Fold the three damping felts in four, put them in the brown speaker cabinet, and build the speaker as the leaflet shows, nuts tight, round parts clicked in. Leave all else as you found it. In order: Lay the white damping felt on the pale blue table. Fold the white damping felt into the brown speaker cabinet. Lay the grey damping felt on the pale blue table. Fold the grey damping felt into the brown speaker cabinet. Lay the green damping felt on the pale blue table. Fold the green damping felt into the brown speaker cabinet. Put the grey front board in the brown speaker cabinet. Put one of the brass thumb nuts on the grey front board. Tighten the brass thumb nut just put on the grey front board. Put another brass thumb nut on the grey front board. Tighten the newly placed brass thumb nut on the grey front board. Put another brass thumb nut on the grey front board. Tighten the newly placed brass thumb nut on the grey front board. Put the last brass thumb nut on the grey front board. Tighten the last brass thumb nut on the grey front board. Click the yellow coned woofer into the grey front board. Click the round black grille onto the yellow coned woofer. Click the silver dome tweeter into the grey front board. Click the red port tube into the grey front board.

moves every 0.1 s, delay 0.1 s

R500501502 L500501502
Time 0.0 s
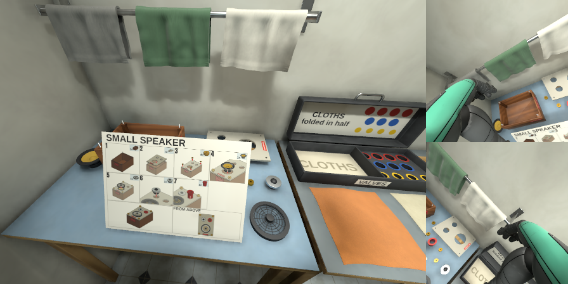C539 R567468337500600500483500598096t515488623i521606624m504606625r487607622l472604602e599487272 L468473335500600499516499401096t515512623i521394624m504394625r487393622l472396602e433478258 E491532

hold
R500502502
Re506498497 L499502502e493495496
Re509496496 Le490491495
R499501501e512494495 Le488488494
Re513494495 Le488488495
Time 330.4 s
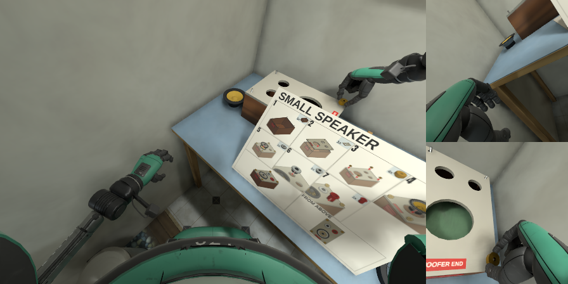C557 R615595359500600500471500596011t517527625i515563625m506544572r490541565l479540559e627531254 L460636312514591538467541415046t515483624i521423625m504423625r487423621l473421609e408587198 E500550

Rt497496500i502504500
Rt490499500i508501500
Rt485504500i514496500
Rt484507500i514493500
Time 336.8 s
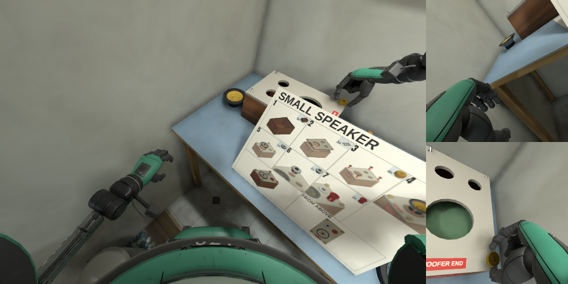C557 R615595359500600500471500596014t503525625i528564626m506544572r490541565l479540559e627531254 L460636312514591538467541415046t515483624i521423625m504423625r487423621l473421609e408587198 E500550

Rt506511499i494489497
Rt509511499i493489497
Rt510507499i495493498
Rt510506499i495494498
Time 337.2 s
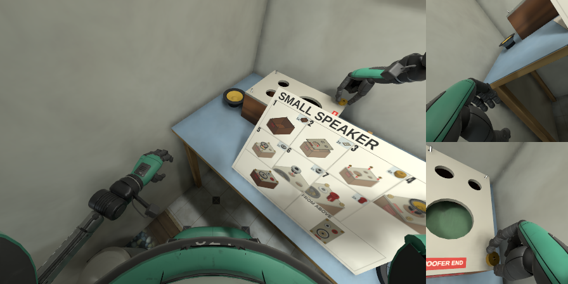C557 R615595359500600500471500596002t501533624i528555624m506544572r490541565l479540559e627531254 L460636312514591538467541415046t515483624i521423625m504423625r487423621l473421609e408587198 E500550

Rt511506499
Rt511507498i494494497
Rt512508498i494494497
Rt512509497i494494496
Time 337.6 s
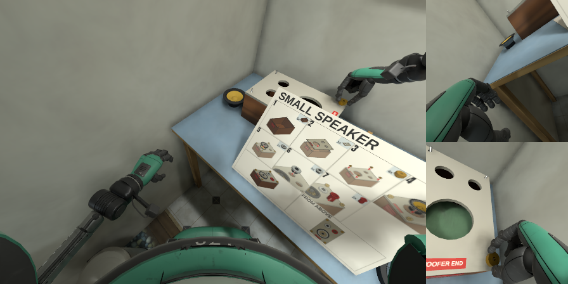C557 R615595359500600500471500596007t505529625i525558625m506544572r490541565l479540559e627531254 L460636312514591538467541415046t515483624i521423625m504423625r487423621l473421609e408587198 E500550

Rt512510497i495492496
Rt510511497i496491497
hold
Rt503498500i498502500
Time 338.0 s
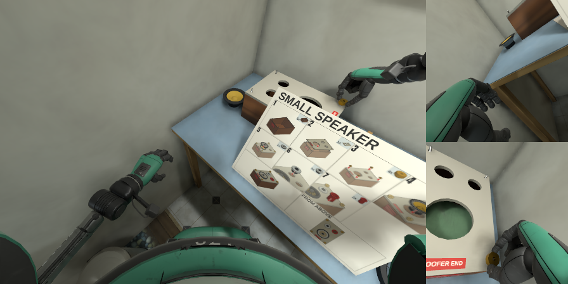C557 R615595359500600500471500596011t514527624i517562625m506544572r490541565l479540559e627531254 L459636312514591538467541415046t515483624i521423625m504423625r487423621l473421609e408587198 E500550

Rt502495500i499505500
Rt501495500i499505500
Rt495497500i504504500
Rt488501500i511500500
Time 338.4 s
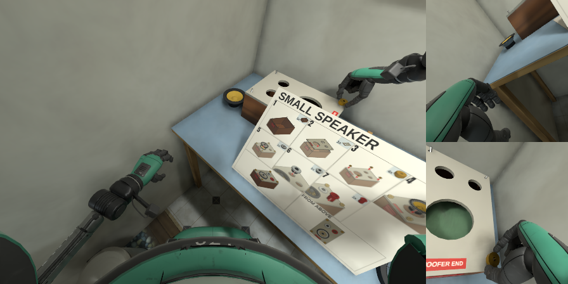C557 R615595359500600500471500596017t517524624i515566625m506544572r490541565l479540559e627531254 L460636312514591538467541415046t515483624i521423625m504423625r487423621l473421609e408587198 E500550

Rt484506500i515495500
Rt486508500i513492500
Rt495509499i505491499
Rt504510499i497490498
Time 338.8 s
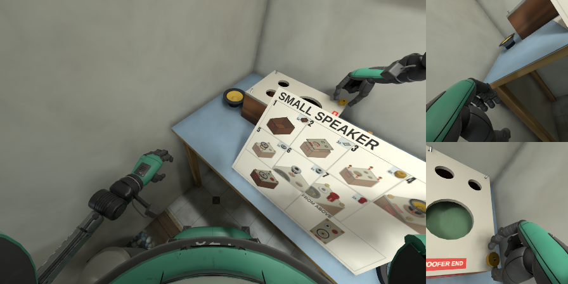C557 R615595359500600500471500596011t500527625i530563625m506544572r490541565l479540559e627531254 L460636312514591538467541415046t515483624i521423625m504423625r487423621l473421609e408587198 E500550

Rt509511499i493489497
Rt510507500i494492498
Ri495494498
R498501499t510506499
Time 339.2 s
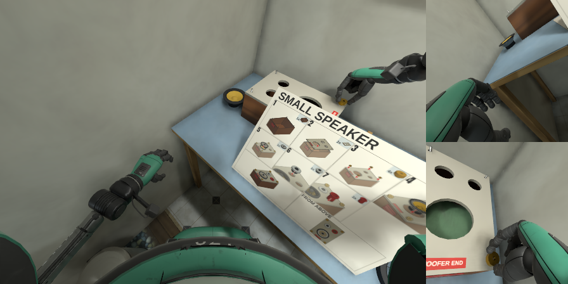C557 R615595359500600500471500596002t502533624i528555625m506544572r490541565l479540559e627531254 L460636312514591538467541415046t515483624i521423625m504423625r487423621l473421609e408587198 E500550

R498501499t511506498i495495497
Rt512507498i494495497
Rt512508498i493494497
Rt512509498i494493497
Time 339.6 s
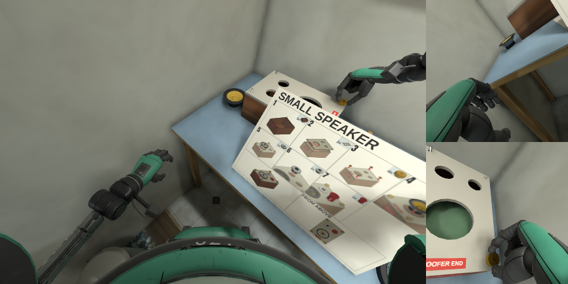C557 R615595359500600500471500596006t506530624i524558625m506544572r490541565l479540559e627531254 L460636312514591538467541415046t515483624i521423625m504423625r487423621l473421609e408587198 E500550

Rt511510497i495492497
Rt510511497
Rt505499499i497502500
Rt503497500i499504500
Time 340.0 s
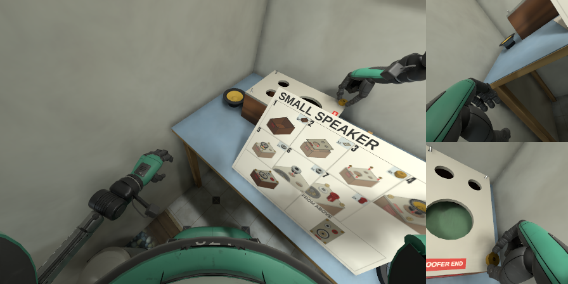C557 R615595359500600500471500596011t514527625i516562625m506544572r490541565l479540559e627531254 L460636312514591538467541415046t515483624i521423625m504423625r487423621l473421609e408587198 E500550

Rt502495500i499505500
Rt498496500i502504500
Rt491499500i508501500
Rt485504500i514496500
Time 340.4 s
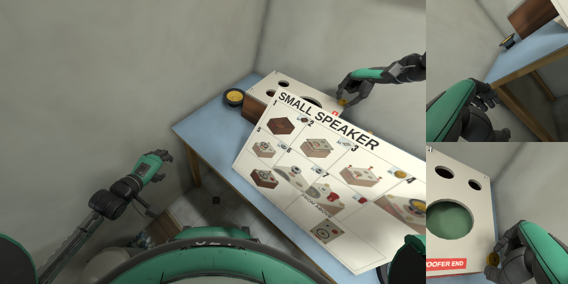C557 R615595359500600500471500596018t516523624i515567625m506544572r490541565l479540559e627531254 L460636312514591538467541415046t515483624i521423625m504423625r487423621l473421609e408587198 E500550

Rt484508500i514493500
Rt491508500i508492500
Rt501510500i500491499
Rt508511499i494489497
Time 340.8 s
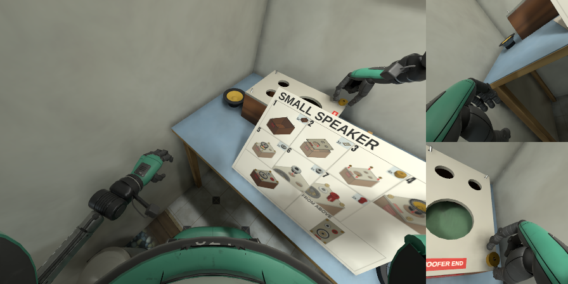C557 R615595359500600500471500596011t500528625i531562625m506544572r490541565l479540559e627531254 L460636312514591538467541415046t515483624i521423625m504423625r487423621l473421609e408587198 E500550

Rt509511499i493489497
Rt509506500i495493498
Rt510506499i495494497
Rt511506499i495494497
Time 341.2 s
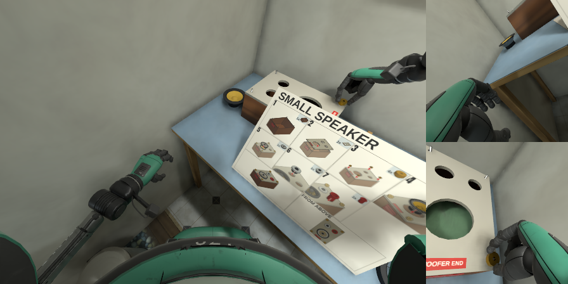C557 R615595359500600500471500596003t502533625i528556625m506544572r490541565l479540559e627531254 L460636312514591538467541415046t515483624i521423625m504423625r487423621l473421609e408587198 E500550

Rt511507498i494494497
Rt512508498i494494497
Rt513509497i494493496
Rt512510497i494492497
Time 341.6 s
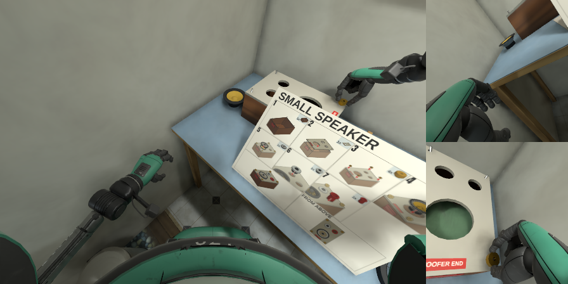C557 R615595359500600500471500596009t507529625i522560625m506544572r490541565l479540559e627531254 L460636312514591538467541415046t515483624i521423625m504423625r487423621l473421609e408587198 E500550

Rt511511497
hold
Rt502498500i498502500
Rt501495500i499505500
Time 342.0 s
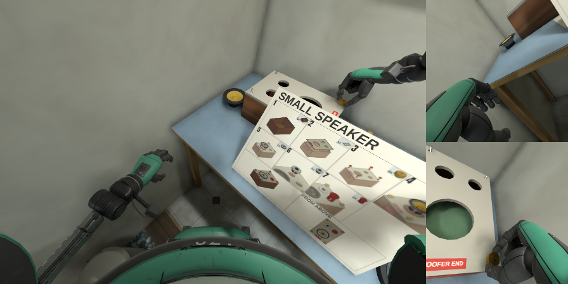C557 R615595359500600500471500596011t517528625i516562625m506544572r490541565l479540559e627531254 L460636312514591538467541415046t515483624i521423625m504423625r487423621l473421609e408587198 E500550

Rt499495500
Rt493497500i505503500
Rt486502500i512499500
Rt483506500i515494500
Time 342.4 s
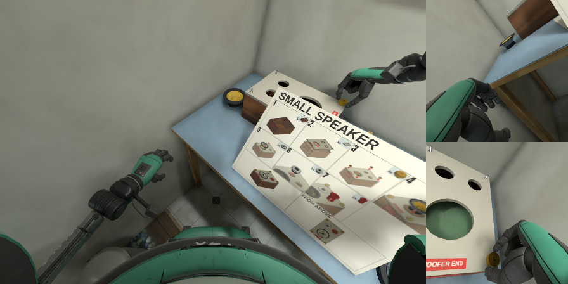C557 R615595359500600500471500596018t513523625i518567625m506544572r490541565l479540559e627531254 L460636312514591538467541415046t515483624i521423625m504423625r487423621l473421609e408587198 E500550

Rt488508499i511492499
Rt497509499i503491499
Rt506511499i496490498
Rt509512499i493489497
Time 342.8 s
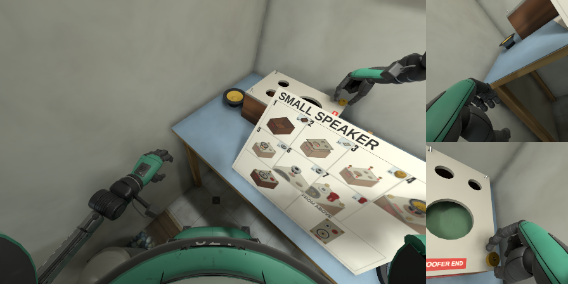C557 R615595359500600500471500596005t499531624i531558625m506544572r490541565l479540559e627531254 L460636312514591538467541415046t515483624i521423625m504423625r487423621l473421609e408587198 E500550

Rt510507500i495493498
Rt510507500
Rt510507499i495494498
Rt511507498i494495497
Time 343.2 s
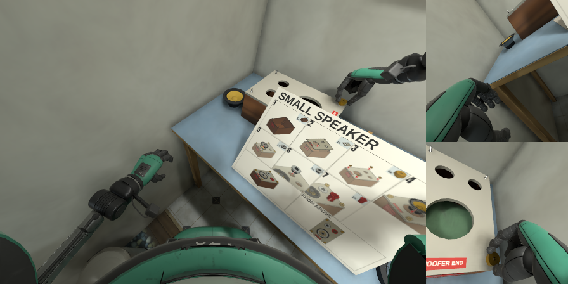C557 R615595359500600500471500596004t503532625i528556625m506544572r490541565l479540559e627531254 L460636312514591538467541415046t515483624i521423625m504423625r487423621l473421609e408587198 E500550

Rt512508498i494494497
Rt512509497i494494496
Rt512510497i494492497
Rt511511497i495491497
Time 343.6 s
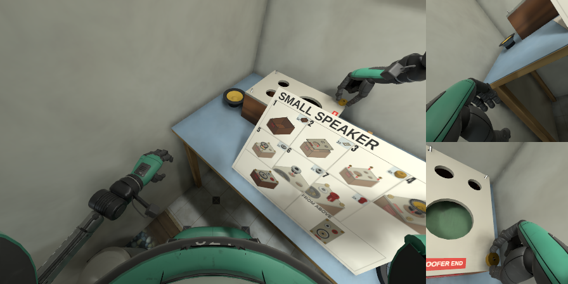C557 R615595359500600500471500596010t509528625i521561625m506544572r490541565l479540559e627531254 L460636312514591538467541415046t515483624i521423625m504423625r487423621l473421609e408587198 E500550

hold
Rt503499500i498502500
Rt502496500i499505500
Rt501495500i499506500
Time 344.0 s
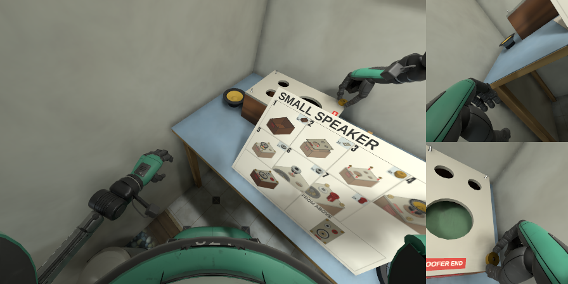C557 R615595359500600500471500596011t516527625i515562625m506544572r490541565l479540559e627531254 L459636312514591538467541415046t515483624i521423625m504423625r487423621l473421609e408587198 E500550

Rt497497500i503504500
Rt489500500i509500500
Rt484505500i514495500
Rt486508500i514493500
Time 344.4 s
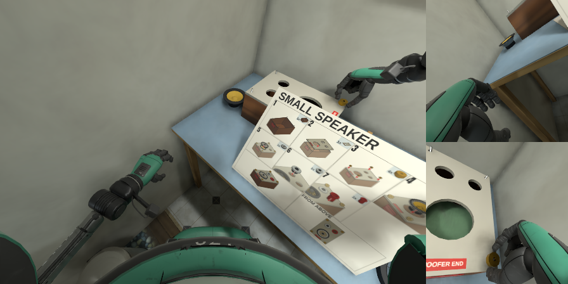C557 R615595359500600500471500596017t509523625i522567625m506544572r490541565l479540559e627531254 L460636312514591538467541415046t515483624i521423625m504423625r487423621l473421609e408587198 E500550

Rt494509499i507492499
Rt503510499i499490498
Rt508511499i493488497
Rt510507500
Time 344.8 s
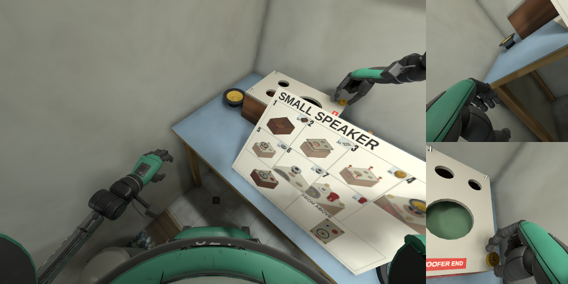C557 R615595359500600500471500596002t501533624i530556624m506544572r490541565l479540559e627531254 L460636312514591538467541415046t515483624i521423625m504423625r487423621l473421609e408587198 E500550

Ri495494498
Rt510506499i495495498
Rt511506498i495495497
Rt511507498i494495497
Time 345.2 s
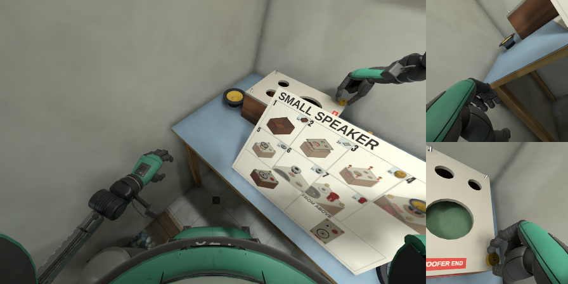C557 R615595359500600500471500596004t503531625i526557625m506544572r490541565l479540559e627531254 L460636312514591538467541415046t515483624i521423625m504423625r487423621l473421609e408587198 E500550

Rt512508498i494494497
Rt512509497i494493497
Rt511510497i495492497
Rt510511497
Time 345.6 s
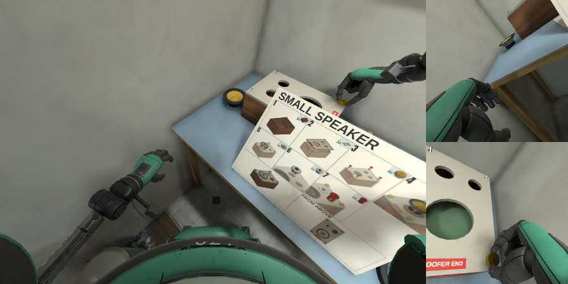C557 R615595359500600500471500596010t511528625i519561625m506544572r490541565l479540559e627531254 L460636312514591538467541415046t515483624i521423625m504423625r487423621l473421609e408587198 E500550

Rt505500500i497502500
R498500498t503497500i498504500
Rt503495500i499505500
Rt499496500i500504500
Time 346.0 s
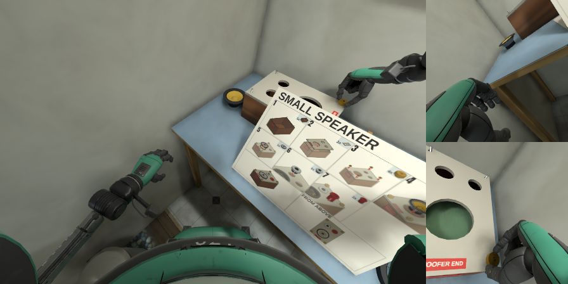C557 R615595359500600500471500596014t516526625i515564625m506544572r490541565l479540559e627531254 L460636312514591538467541415046t515483624i521423625m504423625r487423621l473421609e408587198 E500550

Rt492498500i507502500
Rt485503500i513497500
Rt484507500i515493500
Rt490509500i509492500
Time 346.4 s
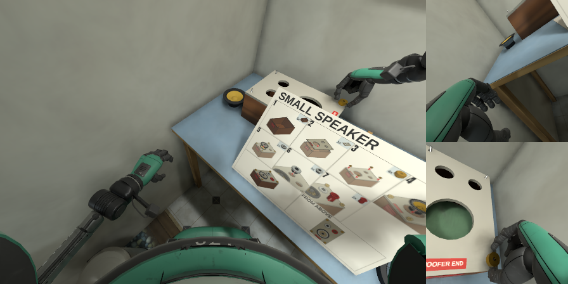C557 R615595359500600500471500596016t505524625i525565625m506544572r490541565l479540559e627531254 L460636312514591538467541415046t515483624i521423625m504423625r487423621l473421609e408587198 E500550

Rt499510499i501491499
Rt507511499i495489498
Rt509511499i493489497
Rt510507500i495493498
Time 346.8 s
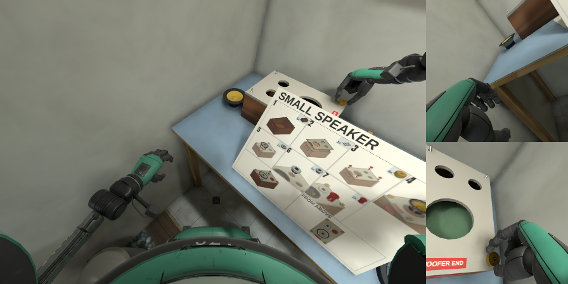C557 R615595359500600500471500596002t501533624i529555625m506544572r490541565l479540559e627531254 L460636312514591538467541415046t515483624i521423625m504423625r487423621l473421609e408587198 E500550

Ri495494497
Rt510506499i495494497
Rt511506498i494494497
Rt512507497i494494496
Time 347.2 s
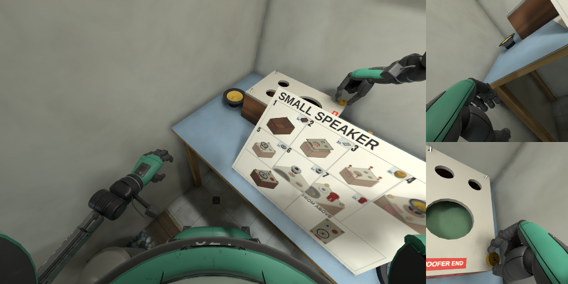C557 R615595359500600500471500596005t503531625i526558625m506544572r490541565l479540559e627531254 L460636312514591538467541415046t515483624i521423625m504423625r487423621l473421609e408587198 E500550

Rt513508497i494493496
Rt513510497i495492497
Ri496491497
Rt509512497
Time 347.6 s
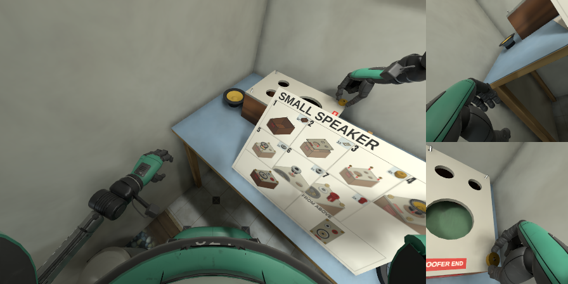C557 R615595359500600500471500596011t512527624i518562625m506544572r490541565l479540559e627531254 L460636312514591538467541415046t515483624i521423625m504423625r487423621l473421609e408587198 E500550

Rt503499500i498502500
Rt501495500i498505500
Ri499505500
Rt495497500i504503500
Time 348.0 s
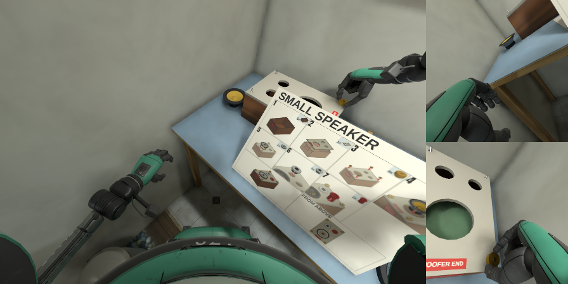C557 R615595359500600500471500596015t517525625i515565625m506544572r490541565l479540559e627531254 L460636312514591538467541415046t515483624i521423625m504423625r487423621l473421609e408587198 E500550

Rt488501500i511499500
Rt484505500i515495500
Rt486508500i513493500
Rt495509499i505492499
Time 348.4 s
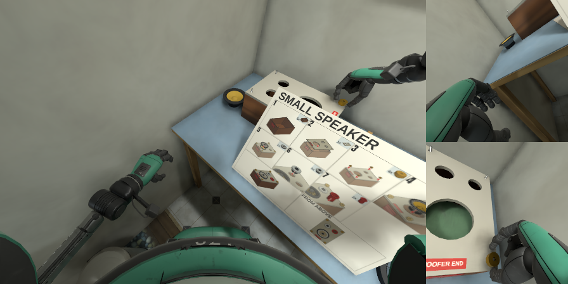C557 R615595359500600500471500596014t503526625i528564625m506544572r490541565l479540559e627531254 L460636312514591538467541415046t515483624i521423625m504423625r487423621l473421609e408587198 E500550

Rt504511499i497490498
Rt509512499i493488497
Rt510508500i494492498
hold
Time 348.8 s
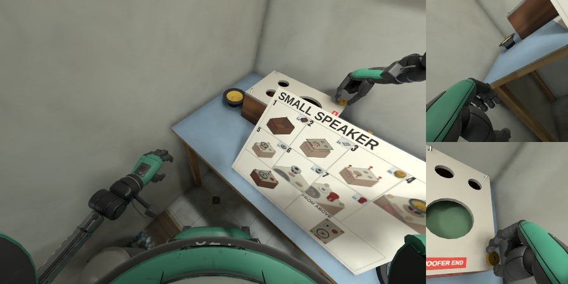C557 R615595359500600500471500596002t501533625i529555624m506544572r490541565l479540559e627531254 L460636312514591538467541415046t515483624i521423625m504423625r487423621l473421609e408587198 E500550

Rt510507499i495494498
Rt511507498i495495497
Rt512507498i494495497
Rt512509497i493494496
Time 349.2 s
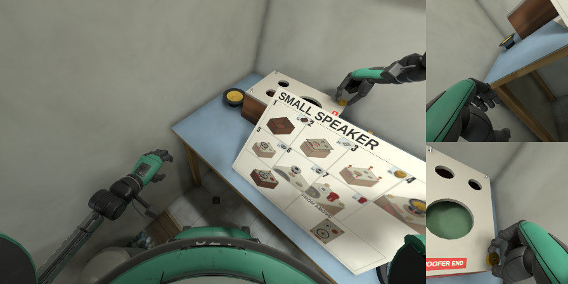C557 R615595359500600500471500596007t505530625i525558625m506544572r490541565l479540559e627531254 L460636312514591538467541415046t515483624i521423625m504423625r487423621l473421609e408587198 E500550

Rt512510497i494493497
Rt511511497i495492497
hold
Rt504500499i498502500
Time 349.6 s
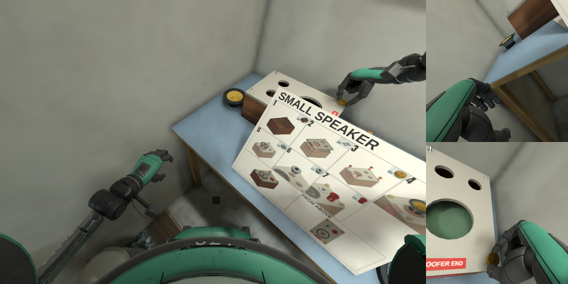C557 R615595359500600500471500596011t514527625i517562625m506544572r490541565l479540559e627531254 L460636312514591538467541415046t515483624i521423625m504423625r487423621l473421609e408587198 E500550

Rt502497499i499504500
Rt502495499i499506500
Rt498496500i501504500
Rt491499500i508501500
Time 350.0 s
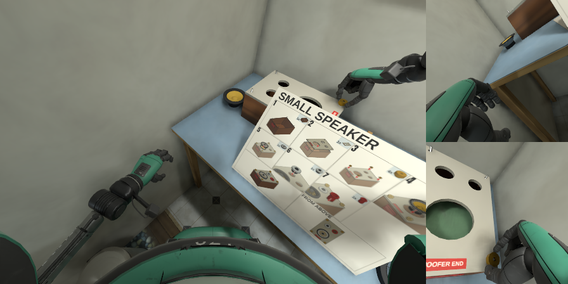C557 R614595359500600500471500596017t517524624i515566625m506544572r490541565l479540559e627531254 L460636312514591538467541415046t515483624i521423625m504423625r487423621l473421609e408587198 E500550

Rt485504500i514496500
Rt484508500i514493500
Rt491508500i508492500
Rt501510500i500491499
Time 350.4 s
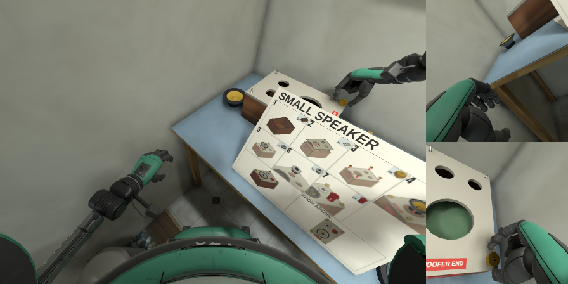C557 R615595359500600500471500596011t500528624i530562625m506544572r490541565l479540559e627531254 L460636312514591538467541415046t515483624i521423625m504423625r487423621l473421609e408587198 E500550

Rt507511499i494489497
Rt509511499i493489497
Rt510507500i496494498
Rt510506500i496494498
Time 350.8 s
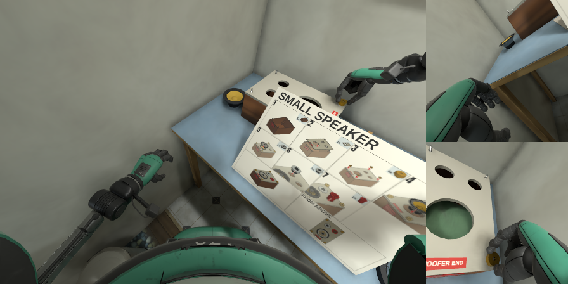C557 R615595359500600500471500596001t501534624i528555624m506544572r490541565l479540559e627531254 L460636312514591538467541415046t515483624i521423625m504423625r487423621l473421609e408587198 E500550

Rt511506499i495495497
Rt511506498i494495497
Rt512507498i493494497
Rt512508497i494493497
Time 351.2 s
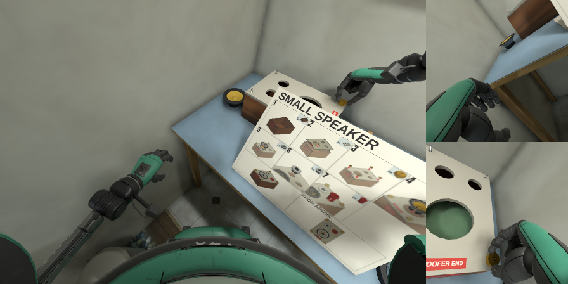C557 R615595359500600500471500596007t506530624i524559625m506544572r490541565l479540559e627531254 L460636312514591538467541415046t515483624i521423625m504423625r487423621l473421609e408587198 E500550

Rt512510497i495492497
Rt511511497i497491497
hold
Rt504498500i498503500
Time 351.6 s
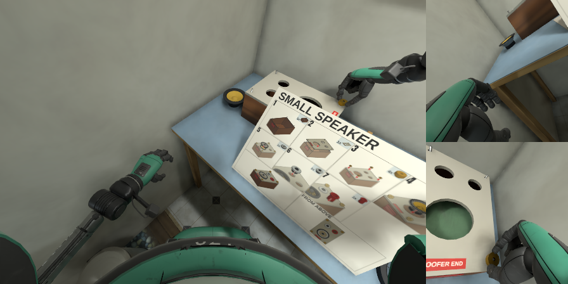C557 R615595359500600500471500596011t514527624i517562625m506544572r490541565l479540559e627531254 L460636312514591538467541415046t515483624i521423625m504423625r487423621l473421609e408587198 E500550

Rt503495500i499506500
Rt500495500
Rt493497500i505503500
Rt487502500i512498500
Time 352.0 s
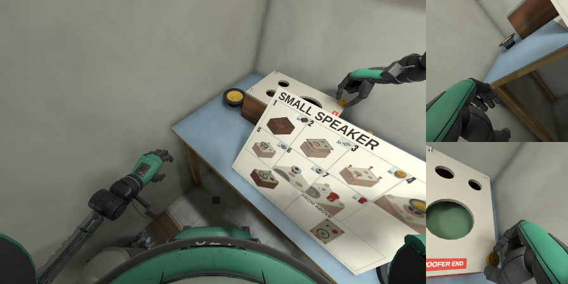C557 R615595359500600500471500596018t516523625i516567625m506544572r490541565l479540559e627531254 L460636312514591538467541415046t515483624i521423625m504423625r487423621l473421609e408587198 E500550

Rt484506500i515494500
Rt489508500i511492500
Rt497509500i503492499
Rt505511499i496490498
